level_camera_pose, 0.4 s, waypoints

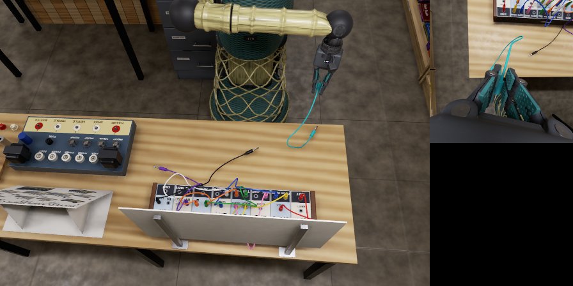R 297 1000 737, -10 95 -29, -94 1 35, 12. Base. Camera 2160, -6 88 46, 100 7 0
R574750434490595471406501535012 B500500500

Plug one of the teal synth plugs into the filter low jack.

R578721438485591460406500535000
